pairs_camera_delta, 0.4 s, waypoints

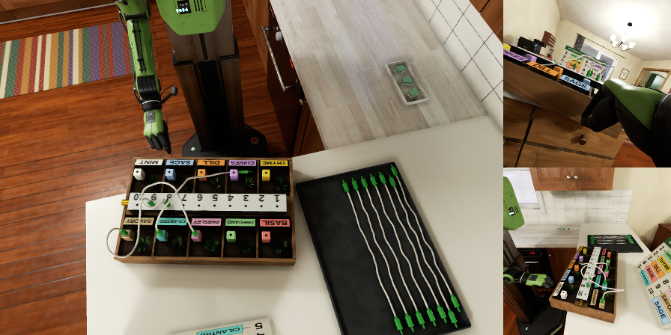R -285 -61 1116, 26 80 54, -3 56 -83, 0, tips 15 41 124, 18 52 126, 6 44 69, -10 41 61. Base. Camera 1934, -2 -43 -90

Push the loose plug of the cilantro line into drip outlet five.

position x=+2 y=+29 z=-11 rotation rx=-0.9 ry=-1.1 rz=+0.9 thumb thumb_x=+1 thumb_y=+4 thumb_z=-1 index index_x=+0 index_y=-3 index_z=-1 middle middle_x=+0 middle_y=+0 middle_z=+0 ring ring_x=+0 ring_y=+0 ring_z=+0
